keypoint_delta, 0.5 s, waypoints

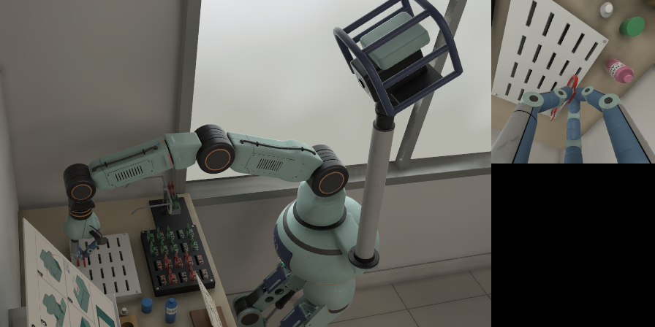R -292 1264 1198, -1 100 0, -95 -1 -30, 0, tips 0 -9 146, 5 4 146, -5 4 146. Base. Camera 1383, 8 60 80, 99 -12 0

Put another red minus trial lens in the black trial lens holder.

R684492560521502502458497481t500525482i470482471m530481472 B500500500
